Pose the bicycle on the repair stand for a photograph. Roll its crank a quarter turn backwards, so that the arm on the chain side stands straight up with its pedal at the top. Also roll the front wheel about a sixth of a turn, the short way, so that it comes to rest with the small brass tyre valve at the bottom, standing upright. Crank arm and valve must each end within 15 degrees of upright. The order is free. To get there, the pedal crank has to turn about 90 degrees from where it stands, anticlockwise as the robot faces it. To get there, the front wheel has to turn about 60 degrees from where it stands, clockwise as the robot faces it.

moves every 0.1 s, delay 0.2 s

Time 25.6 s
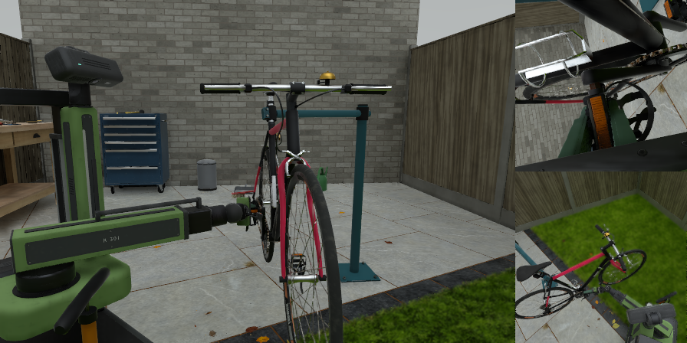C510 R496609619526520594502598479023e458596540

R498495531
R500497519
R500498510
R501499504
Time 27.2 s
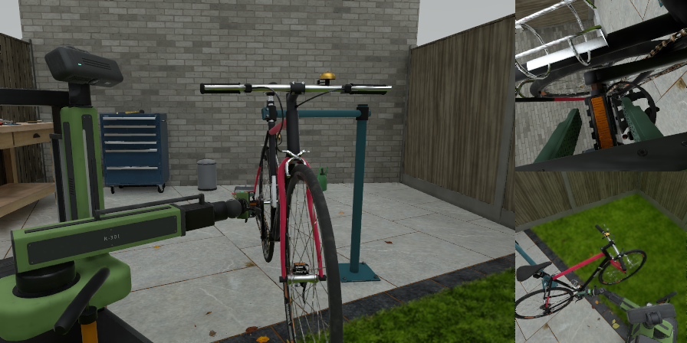C510 R495606631526516595501599483058e458596550

R467498472502490501519
R456499475501489502500
R448500480501488502518
R445501486501488502500
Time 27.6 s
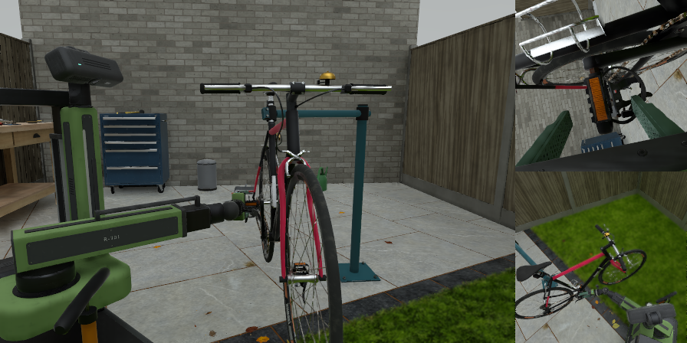C510 R487606624519515597502599485090e456596544

R447500489501488502507
R455500491501490502500
R466500492501492502500
R479500495
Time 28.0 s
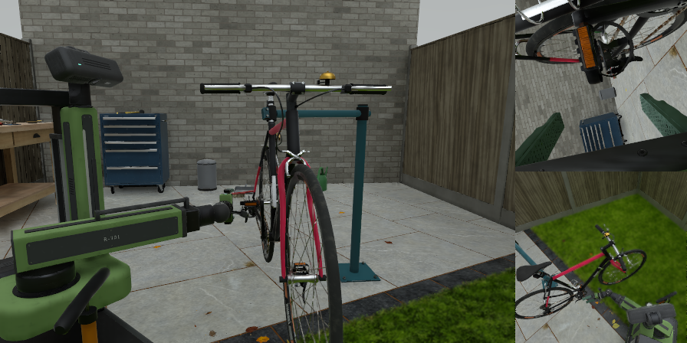C510 R469605620506514599501599486110e446596537

R490501497
hold
hold
hold
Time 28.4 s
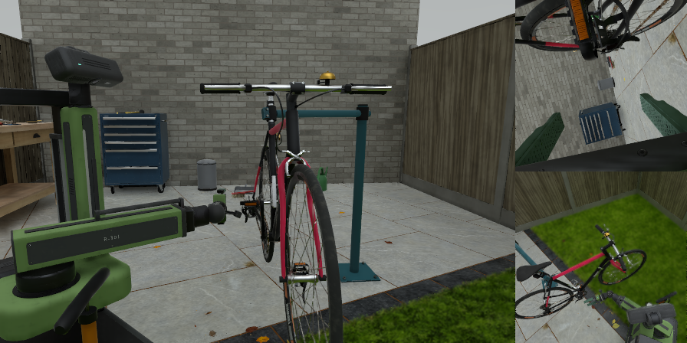C510 R463605619502514599501599486110e443596535

hold
hold
hold
hold
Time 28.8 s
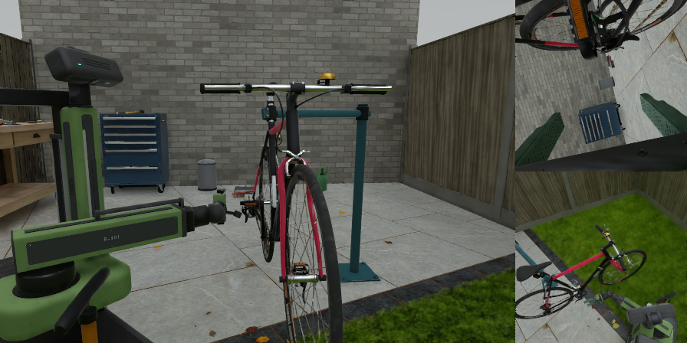C510 R463605619501514599501599486110e443596535

hold
hold
hold
hold
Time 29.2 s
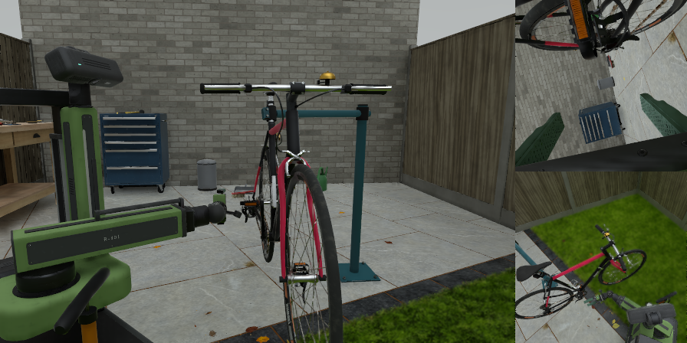C510 R463605619501514599501599486110e443596535

done
